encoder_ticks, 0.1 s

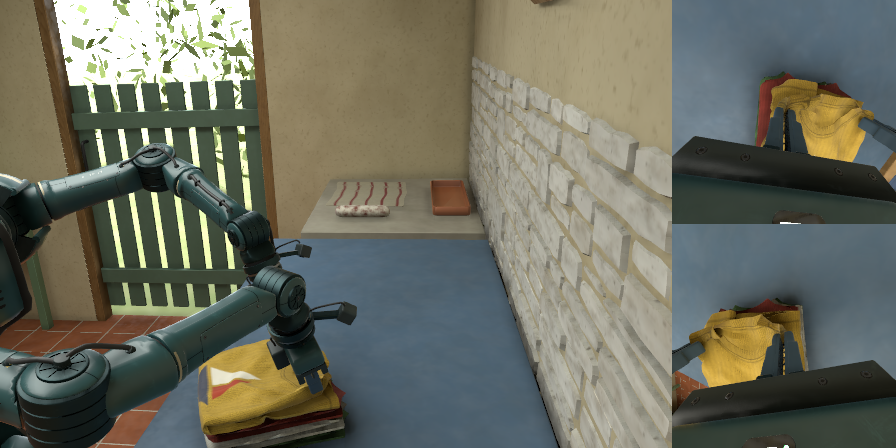R joints 82 29 -83 73 -95 71 33, 604 -107 912, 22 28 -94, 21 -95 -23, 4. L joints 102 21 -114 81 96 -54 -113, 580 52 916, 29 -20 -94, 9 -97 23, 4. Torso joints 361. Base. Camera 538 -897 1449, 13 94 -32, 99 -16 -4
2986,2372,1106,2882,971,2856,2427,4,3214,2283,754,2970,3140,1429,759,4,361,0,0,2048

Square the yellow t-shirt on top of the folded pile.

2989,2351,1107,2850,974,2857,2416,7,3209,2288,757,2957,3146,1428,740,7,361,0,0,2048
